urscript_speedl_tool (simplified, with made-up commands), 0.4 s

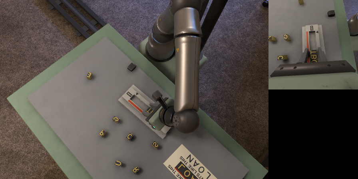R 56 842 250, -43 81 39, 67 0 74, 34. Base. Camera 1747, 0 93 37, 100 0 0

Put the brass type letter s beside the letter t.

speedl(in_tool([0.019, -0.008, -0.048, 0.10, 0.00, -0.14]), a=5)
rq_move(176)
set_base([0.000, 0.000, 0.000])
